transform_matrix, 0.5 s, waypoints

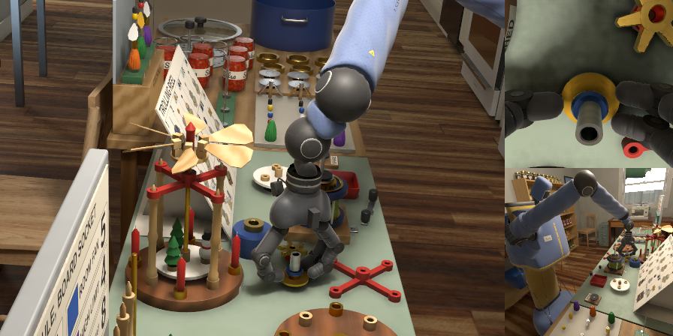R 685 313 19, 0 0 -100, -81 -59 0, 42, tips 0 -33 160, 15 32 160, -15 31 160. Base. Camera 642 1600 807, 9 -91 -41, -99 -13 7
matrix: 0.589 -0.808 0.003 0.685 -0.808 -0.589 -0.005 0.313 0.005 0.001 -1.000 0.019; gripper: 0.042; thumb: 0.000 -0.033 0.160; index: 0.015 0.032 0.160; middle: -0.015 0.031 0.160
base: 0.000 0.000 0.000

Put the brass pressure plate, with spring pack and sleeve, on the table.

matrix: 0.579 -0.816 0.004 0.685 -0.816 -0.579 0.004 0.313 -0.001 -0.006 -1.000 0.007; gripper: 0.028; thumb: 0.000 -0.021 0.154; index: 0.015 0.022 0.156; middle: -0.015 0.023 0.156
